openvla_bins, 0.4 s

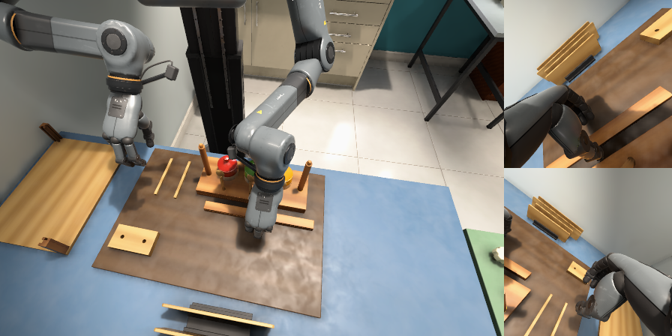R -252 -39 551, -1 55 84, -25 81 -53, 37, tips 17 20 124, 26 73 125, 6 73 124, -13 40 66. L 12 129 604, 3 39 92, 20 -91 38, 43, tips 14 -1 124, 25 -61 124, 6 -61 123, -13 -40 66. Base. Camera 631, 0 -55 -83

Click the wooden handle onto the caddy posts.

128 128 128 128 128 128 97 128 128 128 128 128 128 128 128 128 128 128 128 127 131 132 128 128 128 95 128 128 128 127 134 126 128 134 126 128 128 128 128 128 128
